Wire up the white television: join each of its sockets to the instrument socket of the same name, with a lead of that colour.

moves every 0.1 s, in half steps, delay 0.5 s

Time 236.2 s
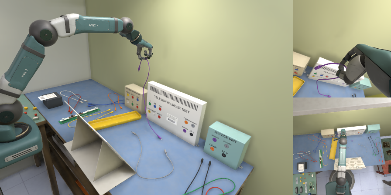C525 R505564512507598517589486543000t518539607i519553608m506545563e404527438

R554450454504510488500
R553464455506510487500
R552474457507510485500
R549482457507510485500
R551486458507508485500
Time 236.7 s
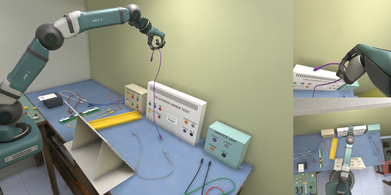C525 R521547499518596521592476532000t518539606i519553608m506545563e412531437

R548488462507508485500
R543490465506508487500
R534494470504506488500
R531496474503506490500
R529498477502504491500
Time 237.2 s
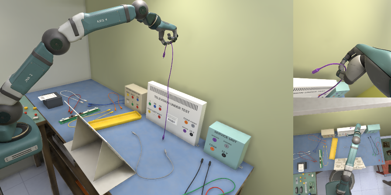C525 R535539488532592524590463522000t518539606i519553608m506545563e417534434

R525500479502504491500
R519500482502504494500
R511498489
hold
hold
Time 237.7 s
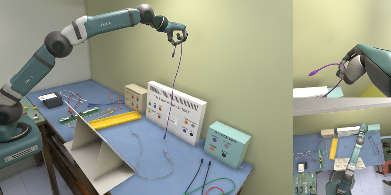C525 R545538481542587526587453516000t518539606i519553608m506545563e420536431

R498500499501500498500
hold
R500500500
hold
hold
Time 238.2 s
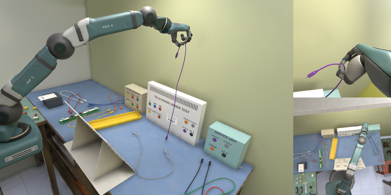C525 R548538478545586526586451514000t518539606i519553608m506545563e421537431

hold
hold
hold
hold
hold
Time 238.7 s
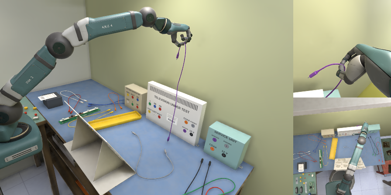C525 R548538478546585526586450514000t518539606i519553608m506545563e421536431

hold
hold
hold
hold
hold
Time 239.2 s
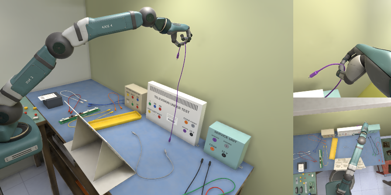C525 R548538478546585526586450514000t518539606i519553608m506545563e421536431

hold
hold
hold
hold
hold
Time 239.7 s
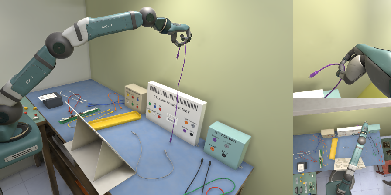C525 R548538478546585526586450514000t518539606i519553608m506545563e421536431

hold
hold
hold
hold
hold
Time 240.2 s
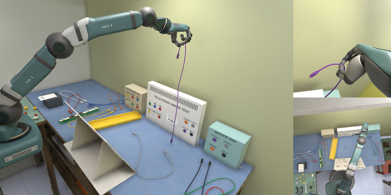C525 R548538478546585526586450514000t518539606i519553608m506545563e421536431

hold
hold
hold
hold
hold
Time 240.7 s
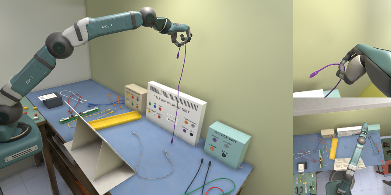C525 R548538478546585526586450514000t518539606i519553608m506545563e421536431

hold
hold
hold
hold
R505512494498500503500
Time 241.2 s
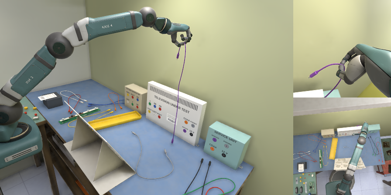C525 R548538478546585526586450514000t518539606i519553608m506545563e421536431

R510528487498502506500
R514538483498504506500
R513540480498504509500
R509542479497504510500
R500546480496502512500
R481550485494500518500
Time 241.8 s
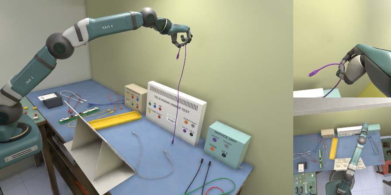C525 R549541477544586525587452513000t518539606i519553608m506545563e422537430

R465552490493500522500
R454554494492500527500
R448556498492498529500
R447556496490498528500
R445558495490498528500
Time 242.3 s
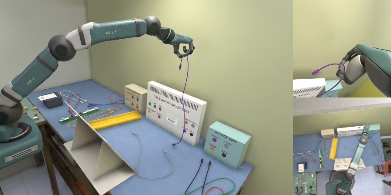C525 R549553472534592521592463513000t518539606i519553608m506545563e422538429

R445558495492498527500
R447558493493498522500
R445556489496498515500
R442558487
R443556485
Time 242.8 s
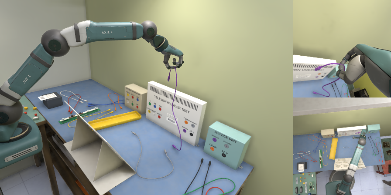C525 R534569470510599514598488516000t518539606i519553608m506545563e417533429

R443556485499500502500
R443558485
R444556484
R450550486
R457542489
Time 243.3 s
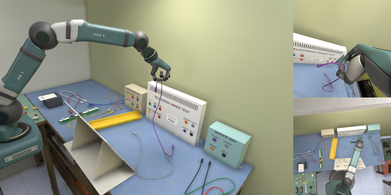C525 R518585467499599510598499517000t518539606i519553608m506545563e407526426

R475524493
hold
R500500500499500502500
hold
hold
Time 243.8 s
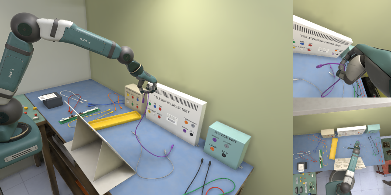C525 R504600463499599510598500518000t518539606i519553608m506545563e397520423

hold
hold
R524474499500502500500
R548448497
R563434494500504500500
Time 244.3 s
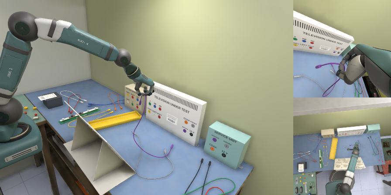C525 R503601463498599510598500518000t518539606i519553608m506545563e397520423

R569426493501506498500
R571422495
R568424498501504496500
R562428508503502490500
R552430518504500485500
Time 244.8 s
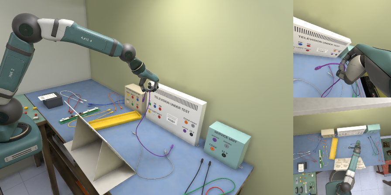C525 R512591462498599510599501516000t518539606i519553608m506545563e402522423

R546430526506498479500
R544434532506496477500
R542434533507496475500
R541436535509496476500
R532444533506496479500
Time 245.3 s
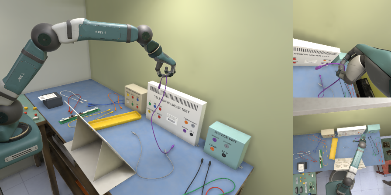C525 R529571464504599512599494513000t518539606i519553608m506545563e414530426

R520456533506496487500
R497480533501496498500
R471504533497494510500
R454520532494492518500
R445526531493492522500
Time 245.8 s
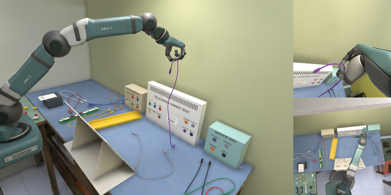C525 R541553473524595518595473516000t518539606i519553608m506545562e420536430

R444530532491492524500
R444534532491492524500
R442538525492492519500
R442542515493494515500
R442552503495496509500
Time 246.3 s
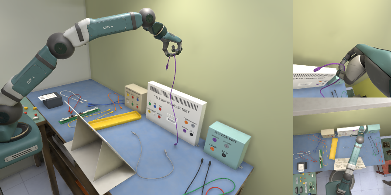C525 R533554481514598516596483522000t518539606i519553608m506545562e420537433

R444560494
R446564488499498502500
R446564485
R446566485
R446564485500498500500
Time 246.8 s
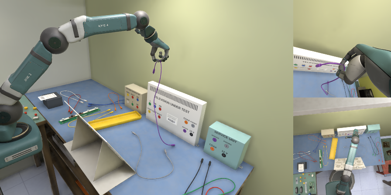C525 R517566486498599510596499528000t518539606i519553608m506545562e412530433

R450558486
R460548489
R477530494
hold
R499500502499500502500
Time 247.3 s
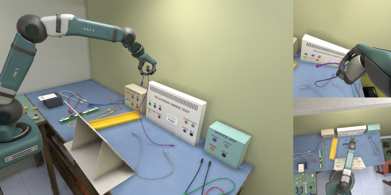C525 R502584482497599510595499530000t518539606i519553608m506545562e397521427

hold
R500500500
hold
hold
R484516485
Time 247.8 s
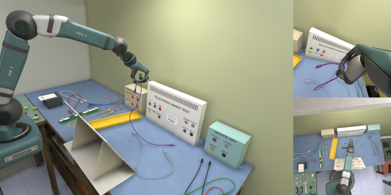C525 R496591481497599510595500530000t518539606i519553608m506545562e394520426

R466534466500502500500
R455544454500504500500
R448550449500506500500
R447552448500506500500
R448550446500506500500
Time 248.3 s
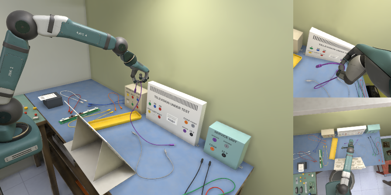C525 R495592480496599510595500530000t518539606i519553608m506545562e393519425

R448552446499506502500
R452554452499506502500
R460554466500504500500
R471556488
R490560515502498501500
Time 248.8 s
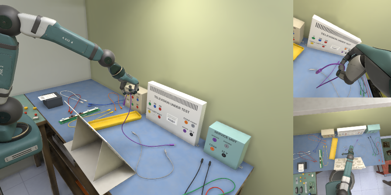C525 R481606466498599510597500525000t518539606i519553608m506545562e382516419

R505560539502494501500
R509560550502492501500
R509562553502494501500
R508562555503494502500
R511558554503494500500
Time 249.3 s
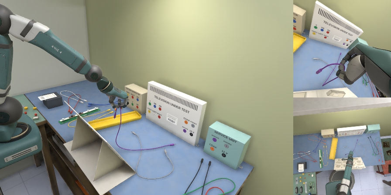C525 R472621461498599511597500523000t518539606i519553608m506545562e381515419

R518550552503496500500
R524544550504498501500
R531538548506502499500
R534534547507502501500
R537532547507502501500
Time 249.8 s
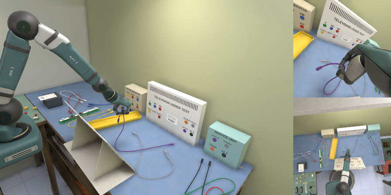C525 R475638475496599512596501530000t518539606i519553608m506545562e397521429

R535532546
R532528540504502501500
R527524534504504501500
R517514521
hold
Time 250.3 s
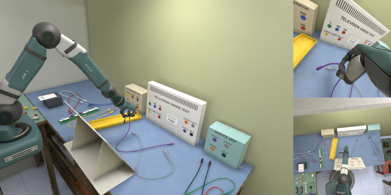C525 R483648488495598517596500529000t518539606i519553608m506545562e410531438

R500498500501500498500
hold
hold
hold
R498500499
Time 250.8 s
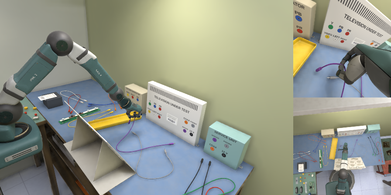C525 R489654495494598520596500528000t518539606i519553608m506545562e416537443

R500502500
R512510504502502501500
R525520507502504501500
R534528512503504500500
R537532514503506500500
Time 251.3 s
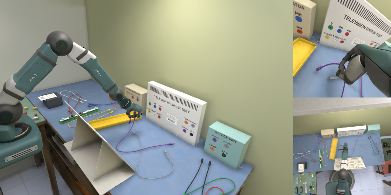C525 R489653495494598520596500528000t518539606i519553608m506545562e415537443

R537534511504506501500
R535534504503506500500
R529534492503506500500
R525534481503508500500
R520534475503508500500
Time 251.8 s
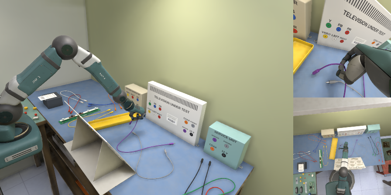C525 R496659498494597522597500524000t518539606i519553608m506545563e421543446

R518536471503508500500
R515536471500508500500
R515534471500506500500
R514534476501506498500
R510530480
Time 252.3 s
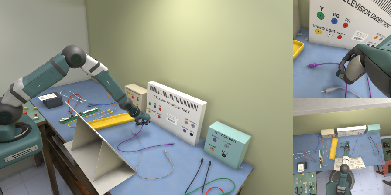C525 R503669495495597525598500518000t518539606i519553608m506545562e428551446

R506526482500504500500
R503522487
R501514493
hold
hold
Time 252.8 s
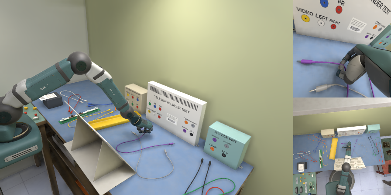C525 R507678489497597526599500512000t518539606i519553608m506545562e433558445

hold
hold
hold
Rt500503498i501498498m500500502
Rt499495499i499507499m500498506
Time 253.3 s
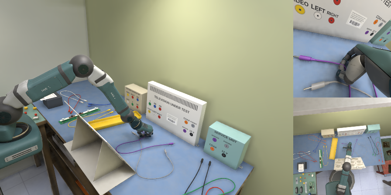C525 R507681487497597526599500511000t518539606i519553608m506545562e434560445

Rt499490500i498513499m500497508
Rt499488502i498513500m500499508
Rt500492502m500500506
Rt500497500i500502500m500501504
Rt500500499
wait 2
R501498498
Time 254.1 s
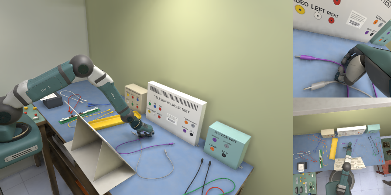C525 R507681487497597526599500511011t517529607i517565607m506543571e434560445

R502488497
R501476496
R499464494
R499458494500502500500
R500456497
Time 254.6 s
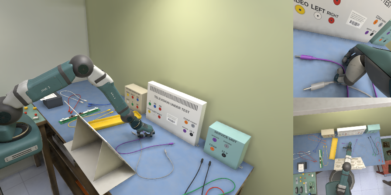C525 R507681487497597526599500511012t517528606i518566607m506544574e434560445

R500460500
R500476500
hold
hold
R482498526502496501500
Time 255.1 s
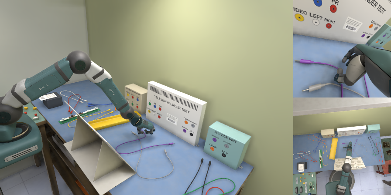C525 R508673486498597526599500510012t517528606i518566607m506544574e431553443

R462494551502492501500
R447492567503488500500
R442492577503486500500
R440492580504486501500
R438492578504488501500
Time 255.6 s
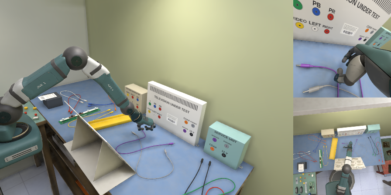C525 R507668486497597526599500510012t517528606i518566607m506544574e429550443

R437492580504486501500
R438492581504486501500
R438492581504486501500
R438492581503486502500
R436494582503486502500
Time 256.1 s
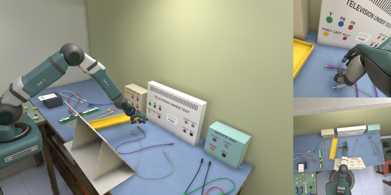C525 R493666506494596528598500522012t517528606i518566607m506544574e422548451

R437498580504488501500
R438504578506488502500
R439514577503488502500
R442528577503488502500
R445540569503490502500
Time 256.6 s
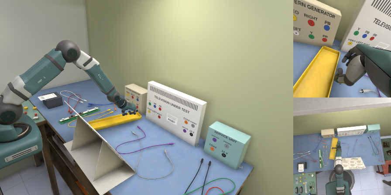C525 R476664527489595530594500535012t517528606i518566607m506544574e414548460

R453544560504490501500
R462540549503492500500
R475524529502496501500
hold
R497500500
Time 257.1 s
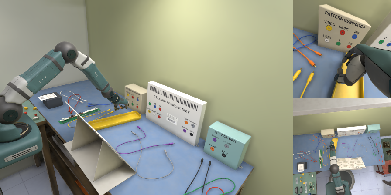C525 R460668548483593532589500545012t517528606i518566607m506544574e409555471

R500500500
R499502504500498500500
R493502515495492496500
R488504529491482493500
R486508537487478490500
